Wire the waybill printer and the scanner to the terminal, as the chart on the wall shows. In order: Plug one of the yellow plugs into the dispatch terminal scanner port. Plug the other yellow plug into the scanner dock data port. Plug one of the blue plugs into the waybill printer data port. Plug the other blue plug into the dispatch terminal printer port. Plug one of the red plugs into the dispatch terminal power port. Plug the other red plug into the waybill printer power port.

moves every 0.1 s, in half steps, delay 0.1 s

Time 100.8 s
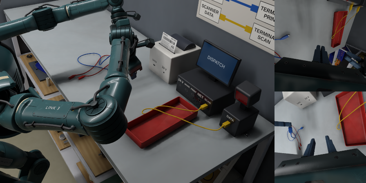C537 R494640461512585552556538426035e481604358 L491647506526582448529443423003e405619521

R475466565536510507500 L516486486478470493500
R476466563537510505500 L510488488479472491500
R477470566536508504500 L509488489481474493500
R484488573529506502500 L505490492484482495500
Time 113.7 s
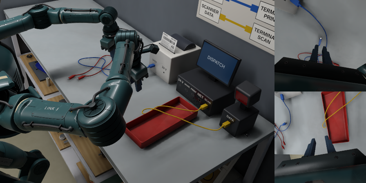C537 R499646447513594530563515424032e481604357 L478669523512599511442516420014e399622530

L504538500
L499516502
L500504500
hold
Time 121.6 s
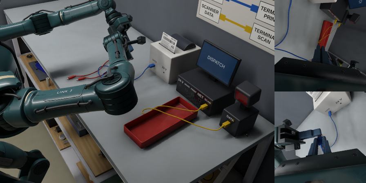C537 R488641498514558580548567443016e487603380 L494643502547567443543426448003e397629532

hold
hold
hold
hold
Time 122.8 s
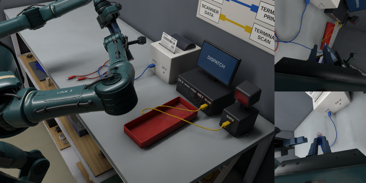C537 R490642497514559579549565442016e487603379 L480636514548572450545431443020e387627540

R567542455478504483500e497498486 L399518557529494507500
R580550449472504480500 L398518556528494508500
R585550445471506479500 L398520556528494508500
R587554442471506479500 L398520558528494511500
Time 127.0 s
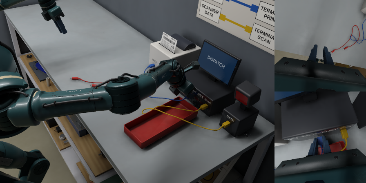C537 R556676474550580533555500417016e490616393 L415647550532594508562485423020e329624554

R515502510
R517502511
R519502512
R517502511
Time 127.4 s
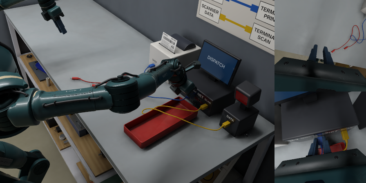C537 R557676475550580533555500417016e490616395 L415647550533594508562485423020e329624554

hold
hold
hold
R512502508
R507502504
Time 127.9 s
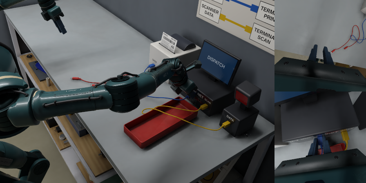C537 R557676475549581532555500417016e490617396 L415647549533594508562485423020e329624554

R503502502
R498502499
hold
hold
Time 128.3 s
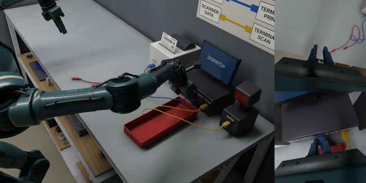C537 R557677475551580533555500417016e490616394 L415647550532594508563485423020e329624555

hold
hold
R498502499500500500516
hold
hold
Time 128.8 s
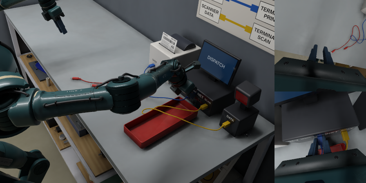C537 R557677475551579534555500417016e490616394 L415647550532594508563485423020e329624555

R500498500
R498496499
R487480494500498500500
R472462489500494500496e496470469
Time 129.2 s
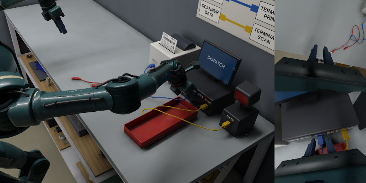C537 R557677475551579534555500417032e490616394 L415647550532594508562485423020e329624554

R452454493500482500500
R437460502499470502500
R436474511499462502500
R442486520499460502500
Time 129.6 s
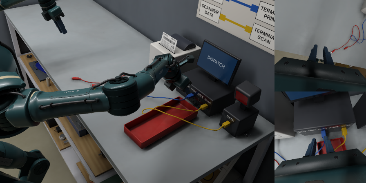C537 R547669473546579539565500424028e490611386 L415647550532594508562485423020e329624554

R444494524499460502500
R445496522499460502500
R445496522499460502500
R447494520499460502500e500504496
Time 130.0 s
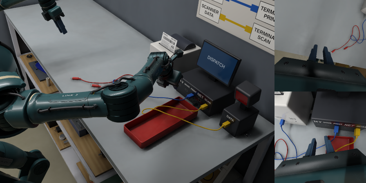C537 R536666478533580550584499446028e489612381 L415647550532594508562485423020e329624554

R447494520499460502500e502504501
R447496520499460502500e502508504
R447498520499460502500e501506506
R447496520499458502500e502508508
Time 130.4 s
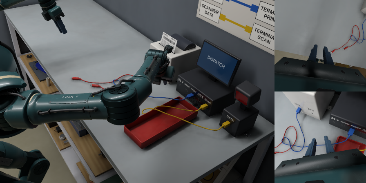C537 R524665482517581556596499472028e490613381 L415647550532594508562485423020e329624554

R447492520500460500500
R448494519497460501500
R446496518497460501500
R445496519500460500500
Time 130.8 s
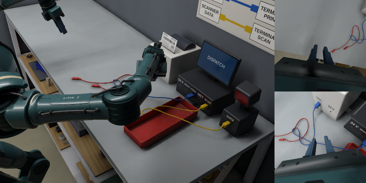C537 R513664486500582558600500501028e490615383 L415647550532594508562485423020e329624554

R446496518500460500500
R447494516499460502500
R447496516497460501500e501502529
R447496516498460499500e499498531
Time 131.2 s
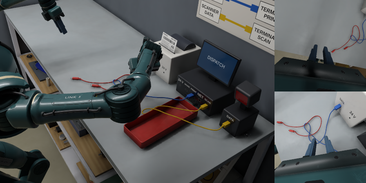C537 R502663490483582554595500530028e491617388 L415647550532594508562485423020e329624554

R447494516498460499500
R450494515500462500500
R450494515500462500500
R448496514500460500500
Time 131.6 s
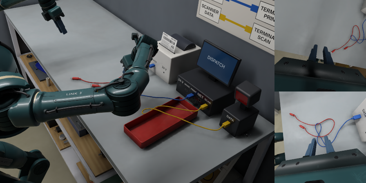C537 R491662493469583547583500556028e490617394 L415647550532594508562485423020e329624554

R447494516498460499500
R448496514498460499500e492496545
R448496514498460499500
R451496514498460499500
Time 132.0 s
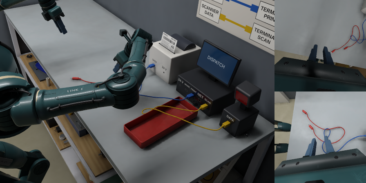C537 R480661496457583535563500578028e489618403 L415647550532594508563485423020e329624554

R451496514500460500500
R451496514500460500500
R451498514500462500500
R448506514498462499500e480498546
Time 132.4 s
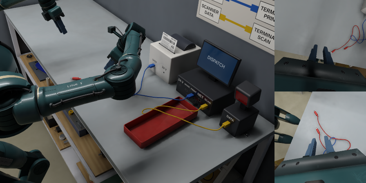C537 R469660499450584521538500593028e487618413 L415647550532594508562485423020e329624554

R449530513499466497500
R453548510501472498500
R466556504500482500500
R482548503
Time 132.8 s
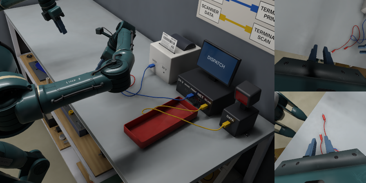C537 R459666502447585508514500599028e483620423 L415647550532594508563485423020e329624554

R494528501
hold
R500500500
hold
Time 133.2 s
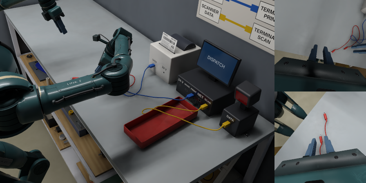C537 R456672502447585506511500599028e483624424 L415647550532594508562485423020e329624554

R500504500
R498522496499504497500
R495542492499506494500e506510487
R493552493499506494500e505512492
R492552495500504496500e503512495
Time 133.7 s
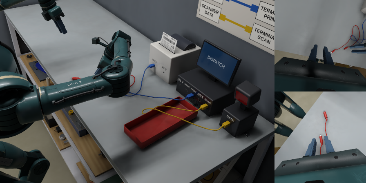C537 R456677501449586507513500599028e484625423 L415647550532594508562485423020e329624554

R491546496
R493536500
R496520500
hold
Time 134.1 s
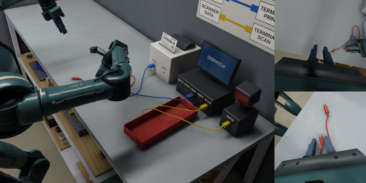C537 R454686501450587508515500599028e484629422 L415647550532594508563485423020e329624555

R500500500
R500500500498500499472
hold
hold
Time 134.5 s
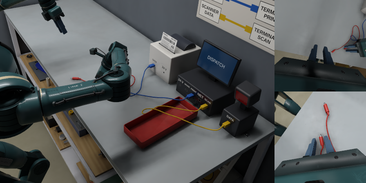C537 R454687501451587507515500599023e484629422 L415647550532594508562485423020e329624555

hold
hold
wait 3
R500476500
R503448499500504500500
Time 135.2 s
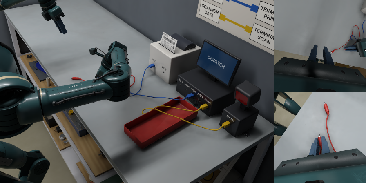C537 R454687501451587507515500599011e484629423 L415647550532594508562485423020e329624555

R515428498501514498500
R527422496500526500500e512458470
R535438494501534503500e514462459
R538460493500538500500
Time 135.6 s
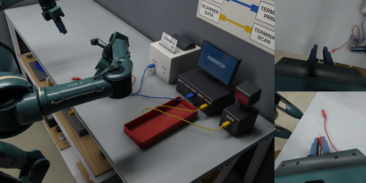C537 R457674500452587512525500597011e485622419 L415647550532594508562485423020e329624554

R540478493500538500500
R541486495500538500500
R541492495500540500500
R542494494500540500500
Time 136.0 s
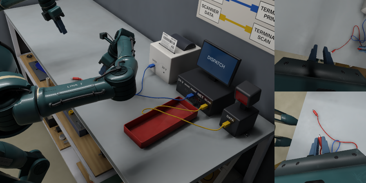C537 R465668499457587525550500586011e488618410 L415647550532594508562485423020e329624554

R543494492500540500500
R543496492500540500500e504482467
R540498493500538500500
R542498494500538500500
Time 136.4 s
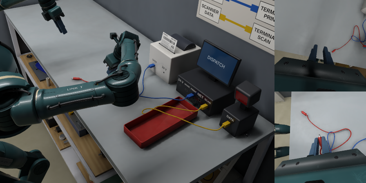C537 R474667498466587537574500568011e489616402 L415647550532594508562485423020e329624554

R543498492500540500500
R544500490500540500500
R544502490500540500500
R543502492498540499500
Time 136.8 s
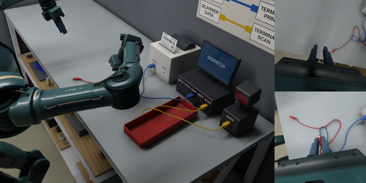C537 R483666496478586545590500544011e490614396 L415647550532594508562485423020e329624554

R543502492498540499500
R544504490500540500500e498484485
R544504488500540500500e497482486
R544506488500540500500e498486489
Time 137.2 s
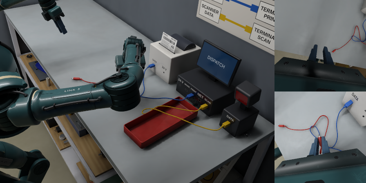C537 R492667494492586549599500516011e490612392 L415647550532594508562485423020e329624554

R544506490500540500500e497486493
R545508489500540500500
R545508489498540499500
R544510488498540499500
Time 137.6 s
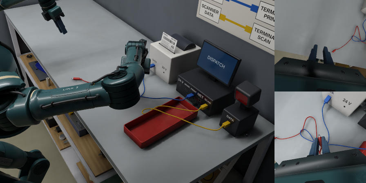C537 R501668492506586550599501487011e489609390 L415647550532594508562485423020e329624554

R543510489501538498500
R544512488501540498500
R543512485500540500500
R542512486500540500500
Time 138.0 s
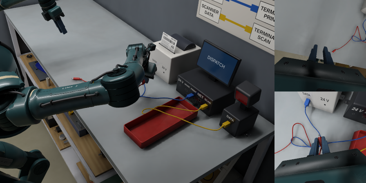C537 R511670489520586546591500459011e489607391 L415647550532594508562485423020e329624554

R544514488498540499500e496490517
R544516488498540499500e497492519
R546514487500540500500e499498521
R547516490500538500500e498502525
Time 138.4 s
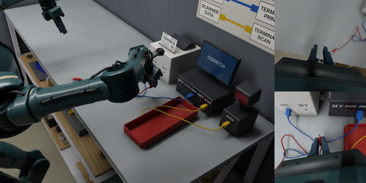C537 R520673486533586538576500435011e488606394 L415647550532594508562485423020e329624554

R558516502500534500500
R562516514500526500500
R556512520500516500500
R543508523
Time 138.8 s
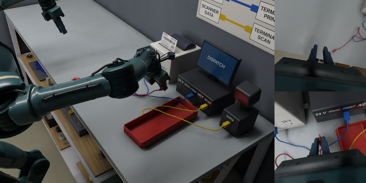C537 R532676486541587529558501418011e488609401 L415647550532594508563485423020e329624554

R524502515
hold
hold
hold
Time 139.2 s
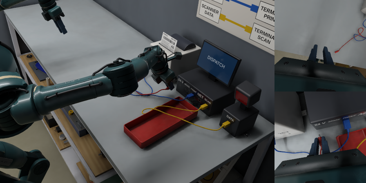C537 R538678489541587528555501417011e488612406 L415647550532594508562485423020e329624554

hold
hold
hold
R504500500
R509500501
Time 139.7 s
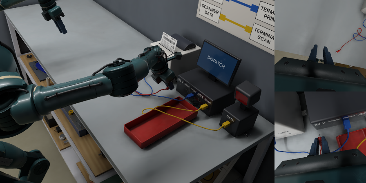C537 R537677489542586528555501417011e488612406 L415647550532594508562485423020e329624554

R510500499
R510498499
R510498499497500501500
R512498500
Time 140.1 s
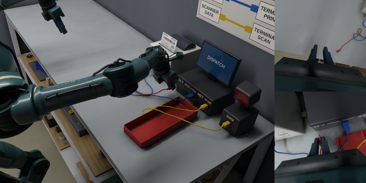C537 R539677489541586528555501417011e488612406 L415647550532594508562485423020e329624554

R512498500
R510498499
R509500501
R509500504
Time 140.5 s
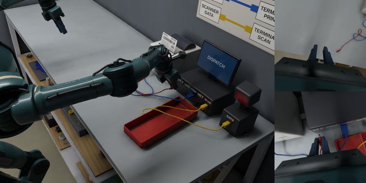C537 R542677489541587527555500417011e488613408 L415647550532594508562485423020e329624554

R511500505
R510500506
R510500506
R508500505
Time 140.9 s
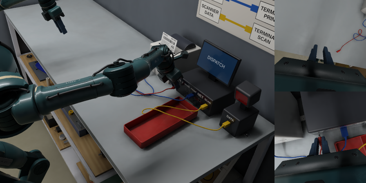C537 R544677490541587527555500417011e487614410 L415647550532594508562485423020e329624554

R508500505
R511500509
R512500510
R514500511
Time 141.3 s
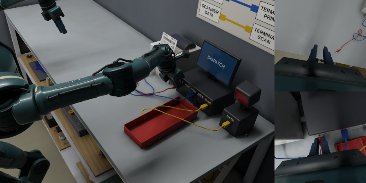C537 R545677491541587526555500417011e487616412 L415647550532594508562485423020e329624554

R517500511
R519500512
hold
R513500509
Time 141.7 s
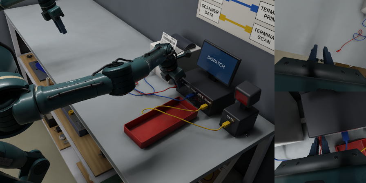C537 R546677492540588526555500417011e486617414 L415647550533594508562485423020e329624554

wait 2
R510500506
R507500504
R502500501e502490494
R498500499
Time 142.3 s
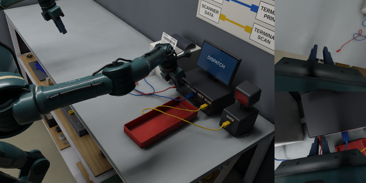C537 R546677492540588526555500417011e487617414 L415647550532594508562485423020e329624554

hold
hold
hold
hold
R497500501500500500516
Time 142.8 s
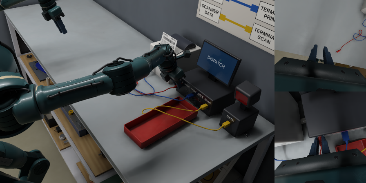C537 R546677492541587527555500417011e487615413 L415647550532594508563485423020e329624555

hold
hold
hold
R499496497
